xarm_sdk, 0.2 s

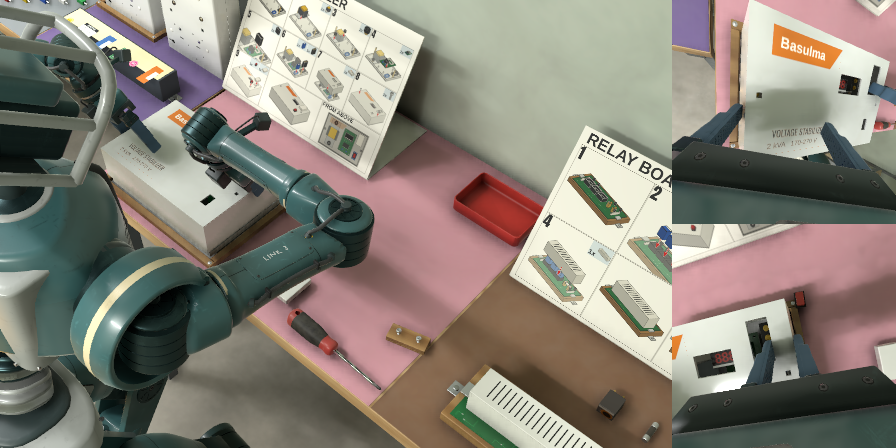R 444 38 96, 39 2 -92, -1 -100 -3, 27. L 379 271 107, 26 -40 -88, -12 -92 38, 110. Base. Camera -229 -790 1214, 48 44 -76, 67 -74 0
right.set_servo_cartesian([443.7, 38.1, 95.7, -178.4, -23.2, -1.0])
right.set_gripper_position(212)
left.set_servo_cartesian([378.5, 270.8, 106.7, 156.5, -16.6, -0.5])
left.set_gripper_position(850)
base.move(0.0, 0.0, 0.0)

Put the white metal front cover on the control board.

right.set_servo_cartesian([442.8, 41.7, 97.3, -177.1, -23.1, -1.8])
right.set_gripper_position(0)
left.set_servo_cartesian([378.3, 265.4, 107.1, 155.5, -17.0, -1.0])
base.move(0.0, -0.2, 0.0)
